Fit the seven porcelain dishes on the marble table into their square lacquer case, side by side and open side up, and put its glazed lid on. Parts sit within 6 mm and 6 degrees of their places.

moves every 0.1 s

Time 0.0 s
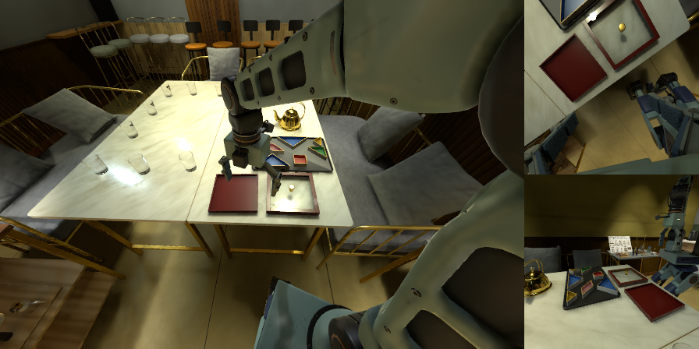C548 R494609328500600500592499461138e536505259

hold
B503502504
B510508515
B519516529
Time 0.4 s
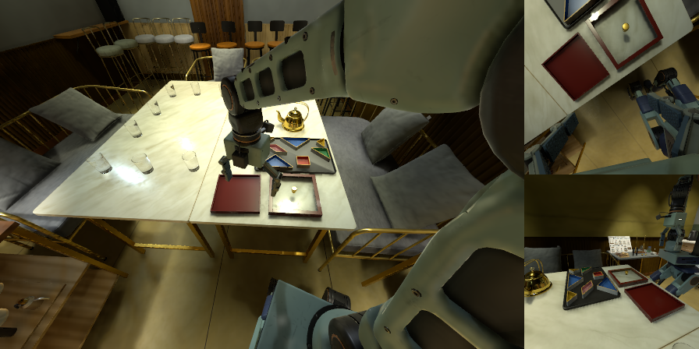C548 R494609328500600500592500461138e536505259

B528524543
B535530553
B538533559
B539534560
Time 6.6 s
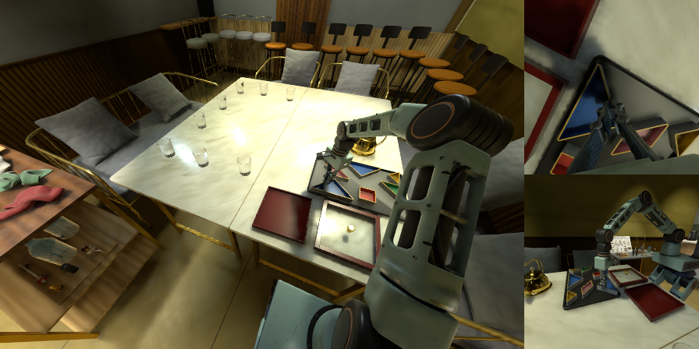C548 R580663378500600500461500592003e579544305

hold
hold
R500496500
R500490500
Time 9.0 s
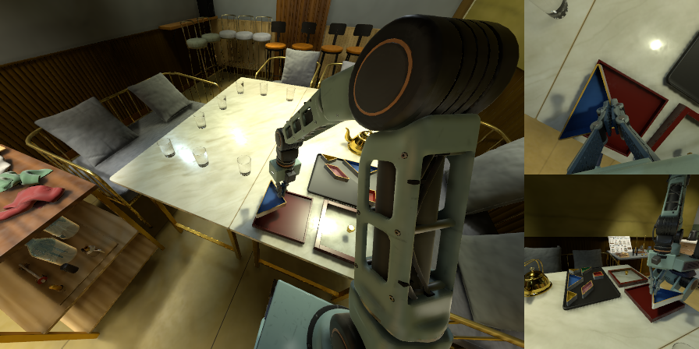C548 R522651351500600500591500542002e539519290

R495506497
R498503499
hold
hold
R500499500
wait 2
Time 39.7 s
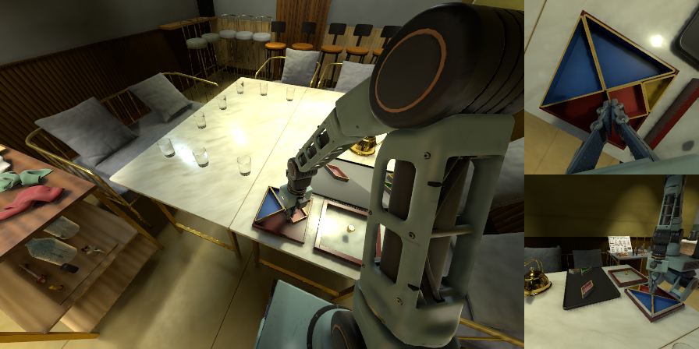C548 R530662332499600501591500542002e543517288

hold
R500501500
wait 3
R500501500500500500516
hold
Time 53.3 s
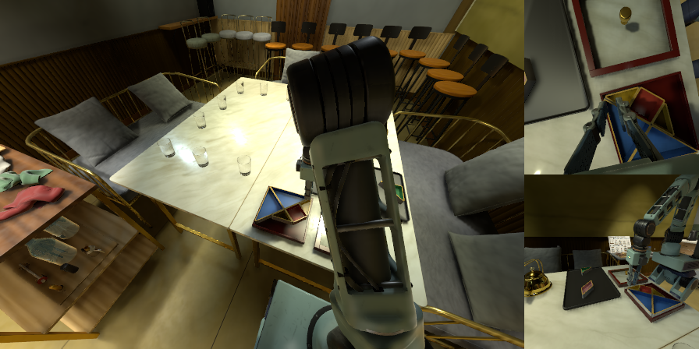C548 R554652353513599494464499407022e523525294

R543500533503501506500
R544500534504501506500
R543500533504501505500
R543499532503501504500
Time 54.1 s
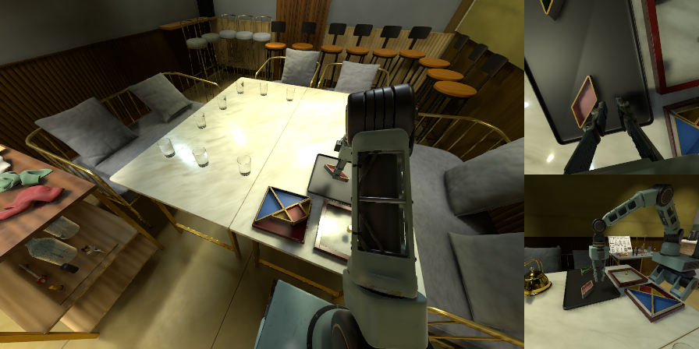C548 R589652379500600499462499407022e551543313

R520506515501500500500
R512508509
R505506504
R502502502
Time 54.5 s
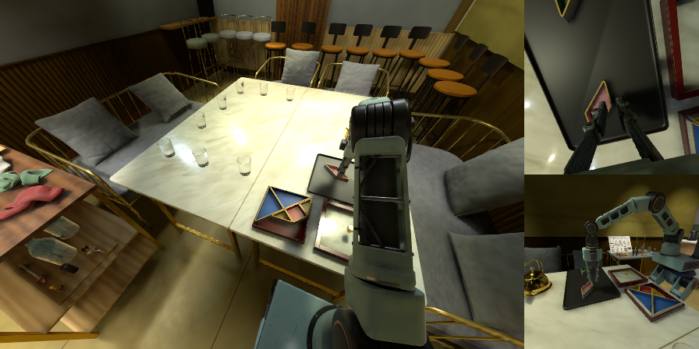C548 R597655385500600500462500407022e556549316

hold
hold
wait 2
R500505500
R500509501
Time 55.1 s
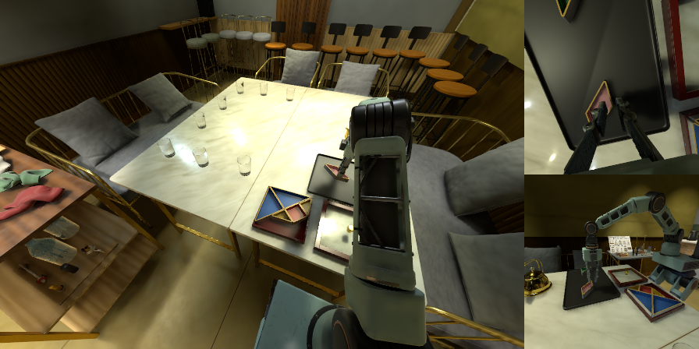C548 R597656385500600500462500407022e556549316

R501513501
R501514501
R500512500
R500509500
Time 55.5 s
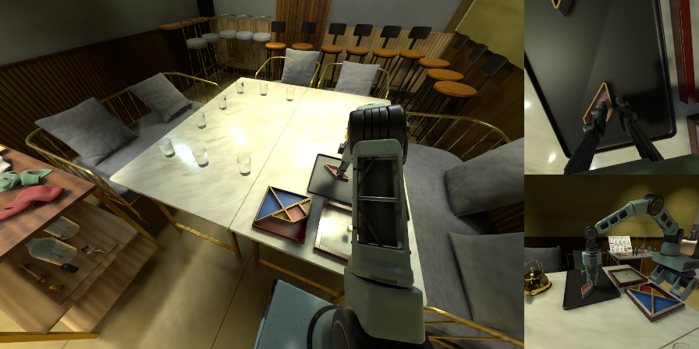C548 R597661385500600500462500407022e557552317

R500504500
R500501500
hold
R500500500
R500500500500500500478
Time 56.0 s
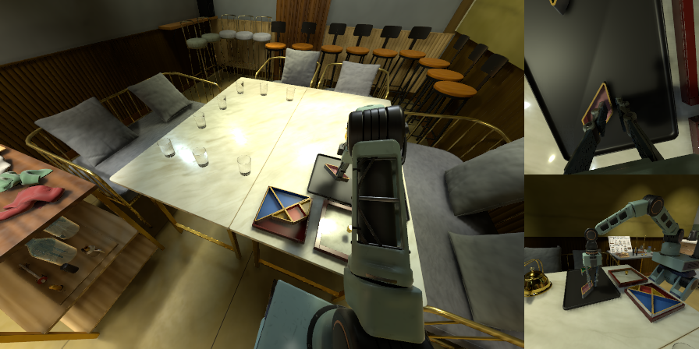C548 R597663385500600500462500407022e557553318

hold
hold
hold
hold
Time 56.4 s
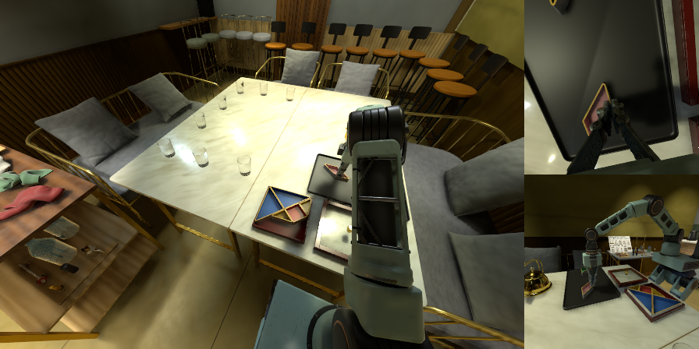C548 R597663385500600500462500407003e557553318

hold
R500499500
R500493500
R500485500
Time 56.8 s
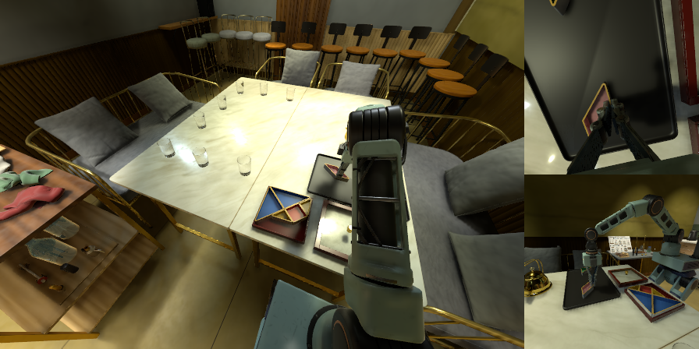C548 R597662385500600500462500407003e556552317

R498476498
R494472495
R483474485500497500500
R471481474500494500500
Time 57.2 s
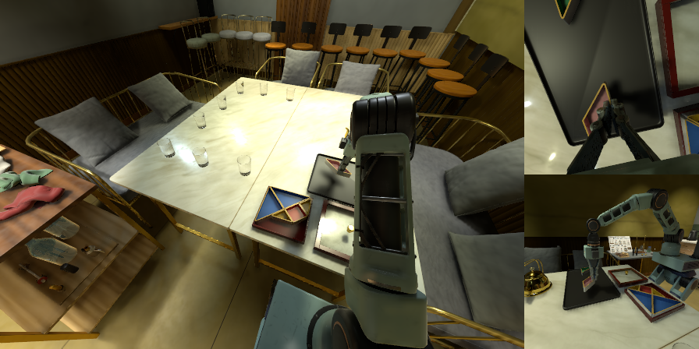C548 R594651382500600500464500407003e553544313

R462489466500491500500
R461496464499488500500
R459500463499485500500
R460500464499483500500
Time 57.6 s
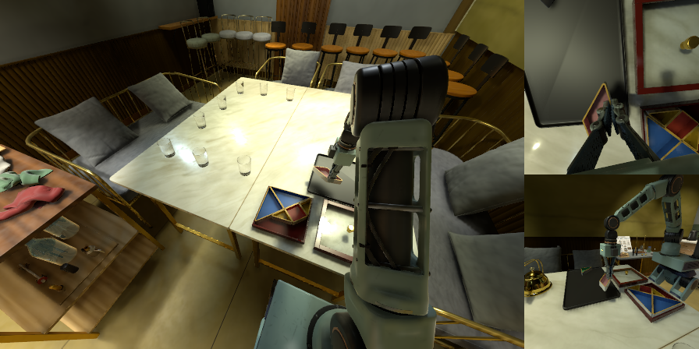C548 R577648367501600501481501402003e544528301

R460500465499481500500
R460500465499480500500
R460500464499480500500
R460499464499481501500
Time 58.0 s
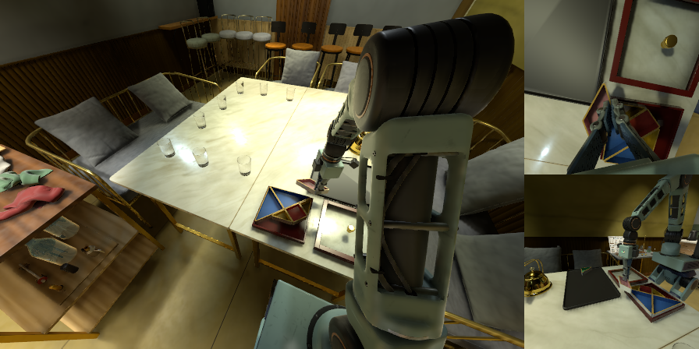C548 R559648352501600501511501401003e538518289

R460499464499482501500
R460500464499484500500
R460500464499486500500
R459500464499488501500
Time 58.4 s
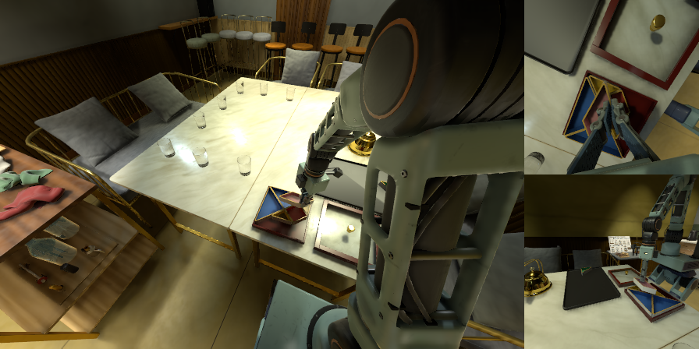C548 R541648336501600500535500406003e534512278

R461501465500493501500
R465503468500497500500
R470504473
R476506479499499501500
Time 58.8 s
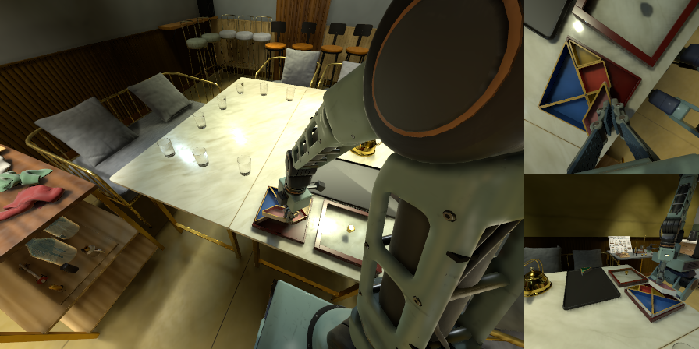C548 R525649322501600501542500409003e530508269

R486508488
R493507494
R497504497
R499501499
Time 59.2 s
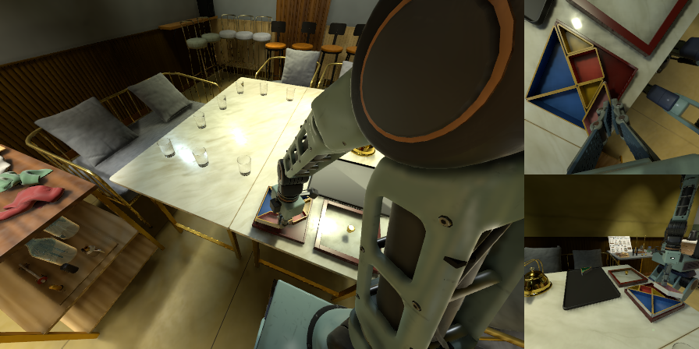C548 R521652318500600500543500409003e529509269

hold
hold
hold
R500503501500501500500
R499506501
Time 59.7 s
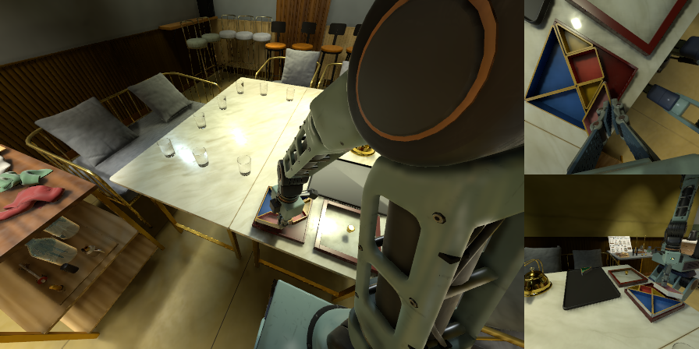C548 R521653319500600500542500409003e528509270

R499507501501501499500
R500507500
R500508499
R500509500
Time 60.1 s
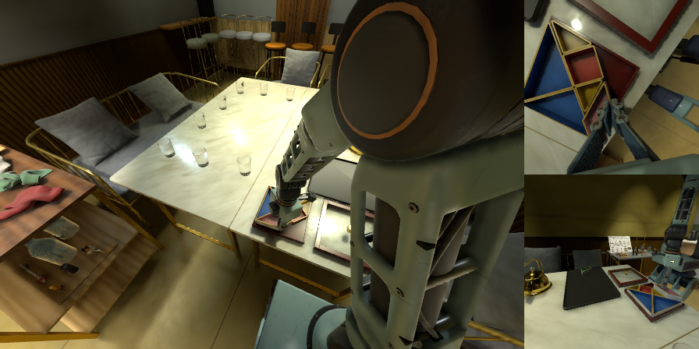C548 R521657318501600501541500409003e526511273

R500509501
R500509500
R499508501
R499508501
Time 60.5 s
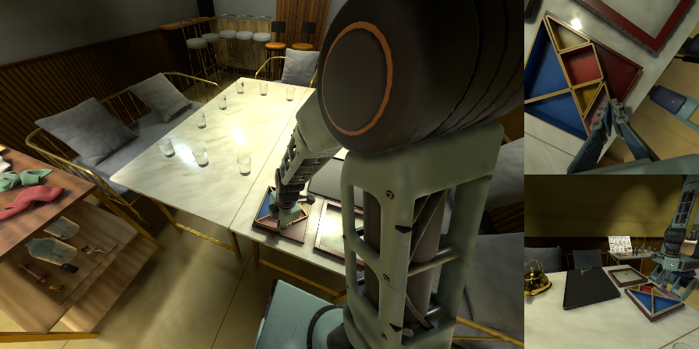C548 R520661319501600501541500409003e525513276

R499506501
R500504500
R500502500
R500501500500500500500
hold
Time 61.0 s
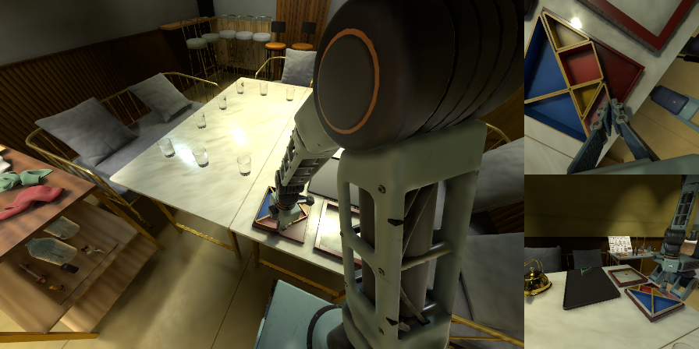C548 R520662319500600501541500409002e525514278

hold
hold
R500501500500500500516
hold
hold
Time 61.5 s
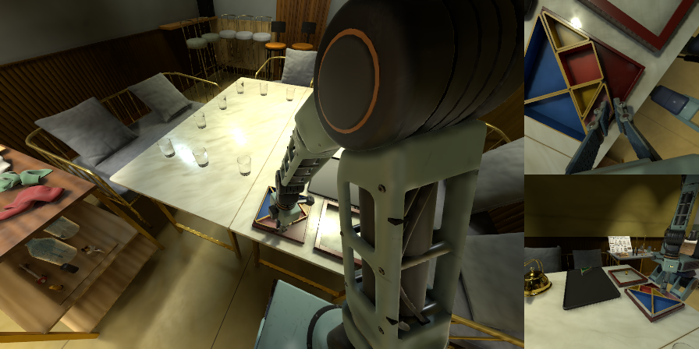C548 R520662319500600501541500409013e525514278

hold
R500501499
hold
R500497499
R500491499
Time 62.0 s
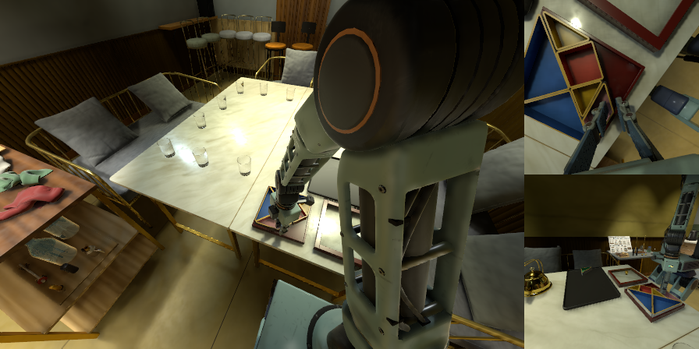C548 R520662319500600500541500409022e525513278

R504483502
R511478504
R522479507500499500500
R536487511500497500500
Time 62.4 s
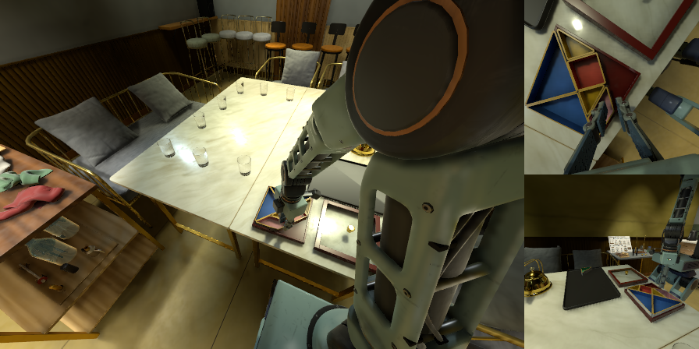C548 R525653320500600501542501409022e530510272

R546493515500496500500e515500505
R551497517500494500500
R551499516500493499500
R552500516500492499500
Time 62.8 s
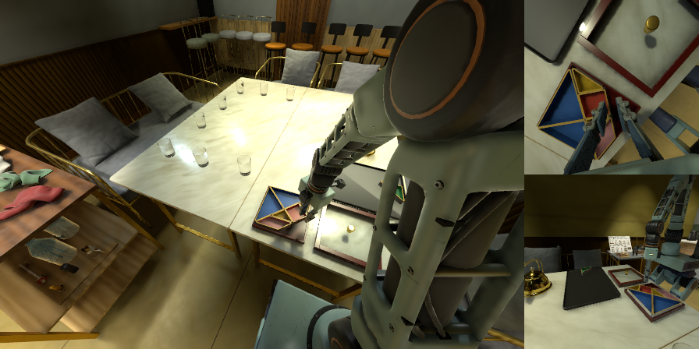C548 R547651327500600501549501413022e537510275

R550500516500490499500
R551500517500489499500
R551500516500489499500
R550500515500489499500
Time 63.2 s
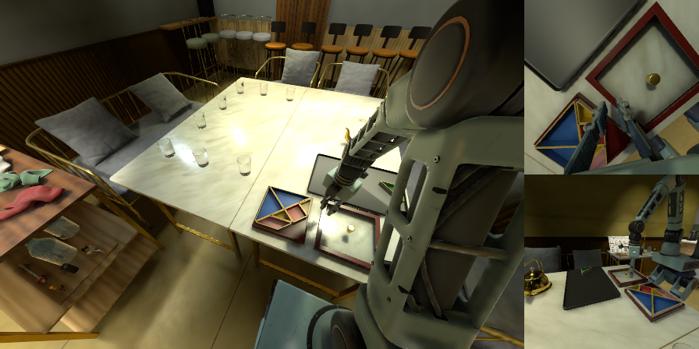C548 R569651334500600500562500422022e547513281

R550500516500488499500
R550500516500487499500
R549500515501488499500
R550500516501488499500
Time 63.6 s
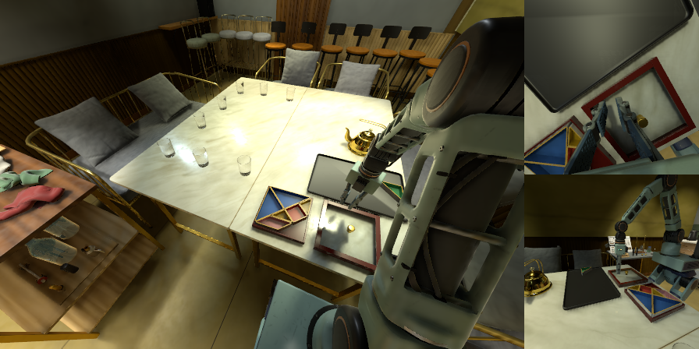C548 R588651339500600500574500433022e558518287

R549500516500488500500
R550500516500489500500
R551500516501490499500
R551500516501490499500
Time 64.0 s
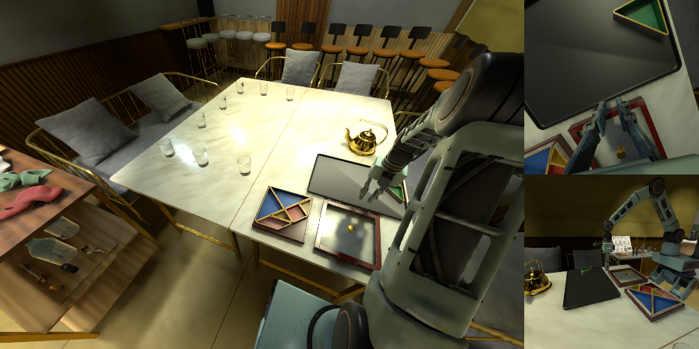C548 R610651346499600500585500447022e571526292

R551500516500491499500
R551500516500492499500
R552500517501494499500
R551500516501496500500
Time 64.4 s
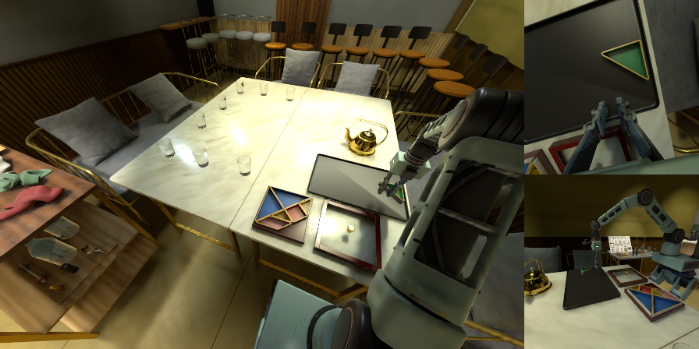C548 R635651354500600500591500459022e584538297

R551500516501497499500
R548501516
R542502514
R535505512
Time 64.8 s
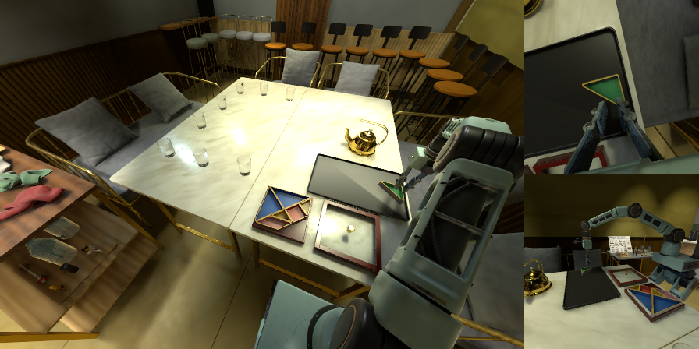C548 R656652360500600500592500462022e596556301

R525506509
R514507506
R507505503
R503502502500500500500
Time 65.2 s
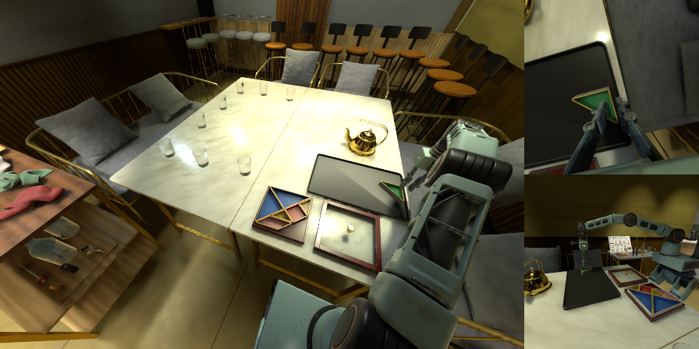C548 R663655362500600500592500462022e602568302

hold
hold
R500500500
hold
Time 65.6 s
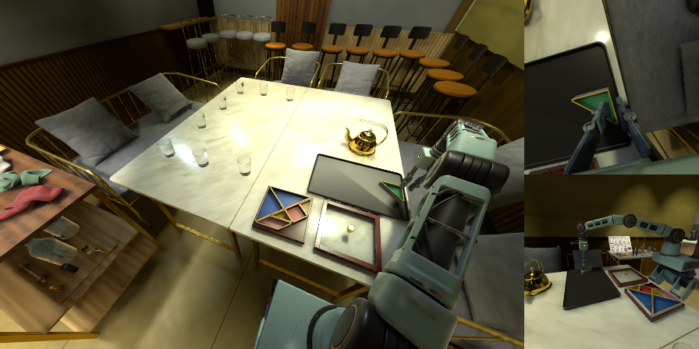C548 R664655362500600500592500462022e602569302

hold
R499504499
R499509498
R499514499500499500500
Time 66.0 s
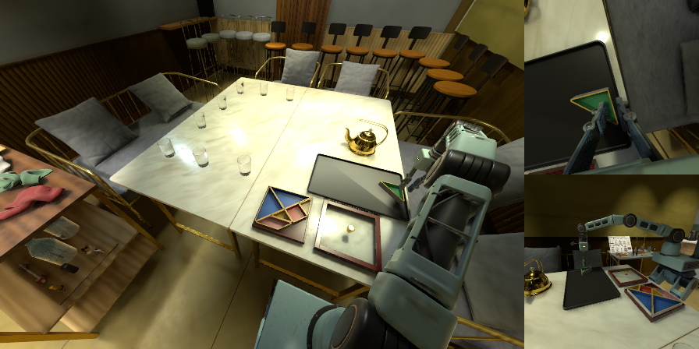C548 R663657362500600500592500462022e602569302

R500516500
R500513500
R500509499
hold
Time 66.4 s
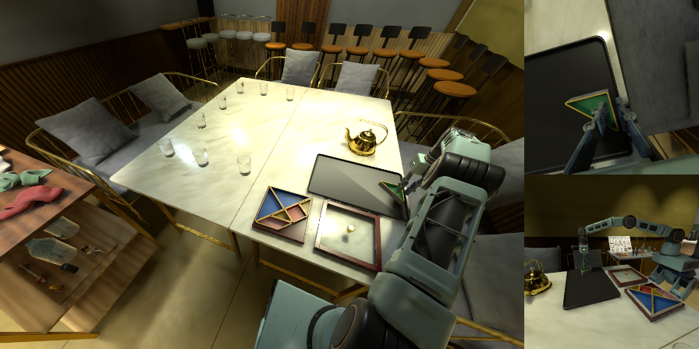C548 R663662362500600500593500462022e602571302

R500502500
hold
hold
R500500500500500500478
hold
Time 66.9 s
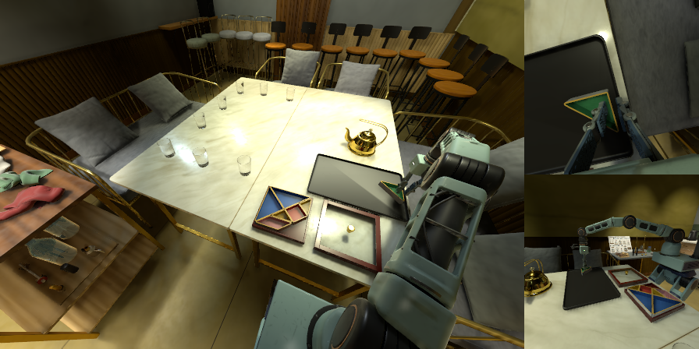C548 R663663362500600500593500462022e602571302

hold
hold
hold
hold
